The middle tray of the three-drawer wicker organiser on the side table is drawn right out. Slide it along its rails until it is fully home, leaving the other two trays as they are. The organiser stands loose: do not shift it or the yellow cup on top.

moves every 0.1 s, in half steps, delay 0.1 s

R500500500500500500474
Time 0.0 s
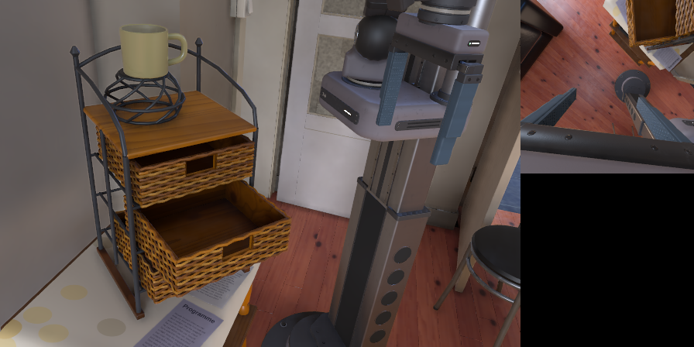C528 R561563400499600500468500595128e569475474

R495506497501502502500
R487516495500504506460
R476530490502506515500
R464544487503508521475
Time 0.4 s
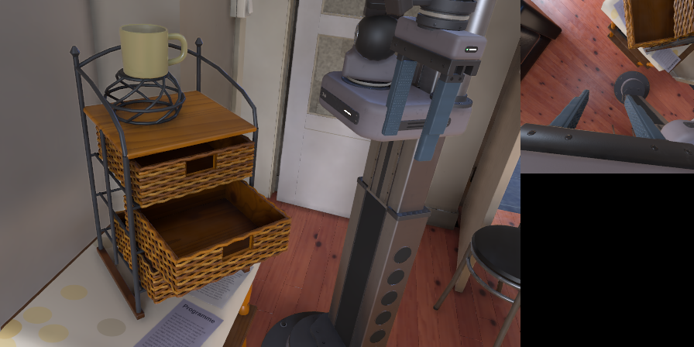C528 R559566399496600500470499595076e569476473

R453556480504512526500
R446564478505514528475
R442566477506514533500
R443566480504514532475
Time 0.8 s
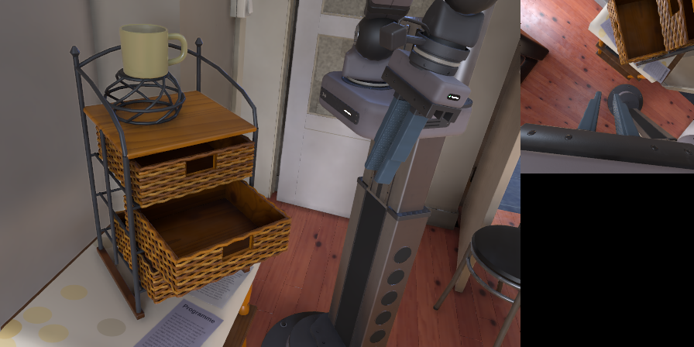C528 R549578395477597506480490597026e570481464

R445566482504514532500
R443566481504514532500
R442566483504514534500
R442566483504514532500
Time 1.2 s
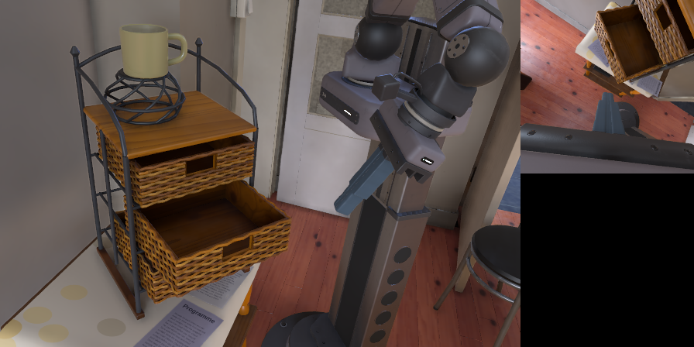C528 R537592391456589513494482598000e570491450

R444564486504514532500
R443564488504514532500
R444566492504514532500
R446566495506514533500
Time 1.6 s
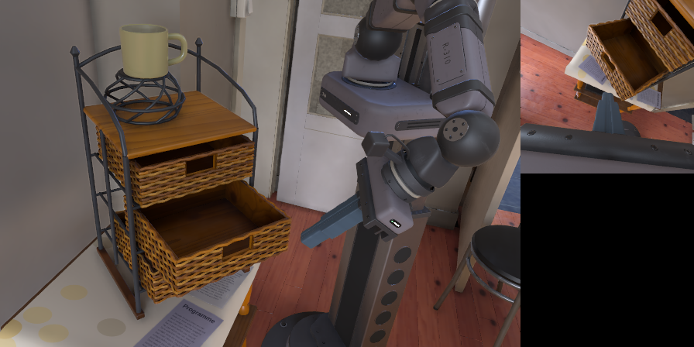C528 R524606388439576523510479597000e570508438

R451558500505512530500
R457548506504510526500
R469536509501508519500
R479524511501506513500
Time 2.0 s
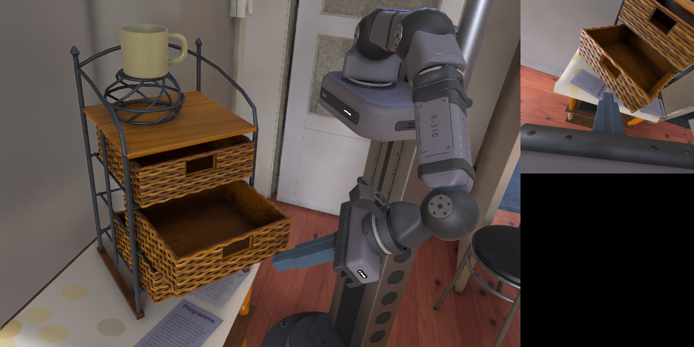C528 R514618389427561532523478595000e569530430

R489512510500502508500
hold
R500502500
hold
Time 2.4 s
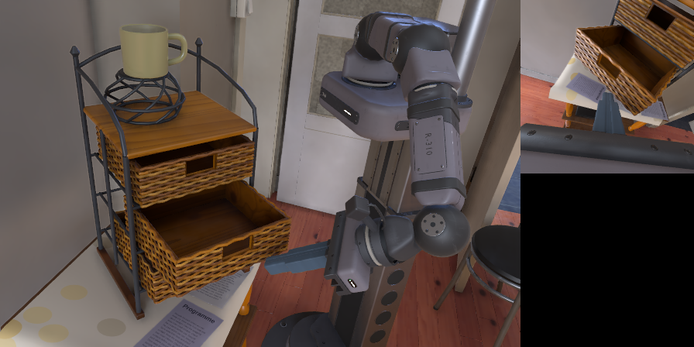C528 R512620390425557533526479594000e569536429

hold
R497500505
R490500516
R484500521
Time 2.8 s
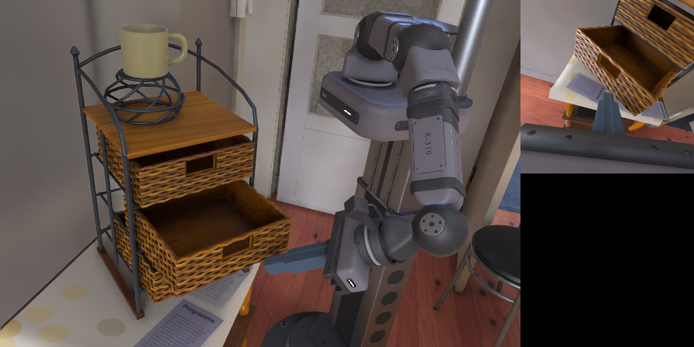C528 R512620391425557533526479594000e569535429

R482500522
R481498528
R477500533
R468498544
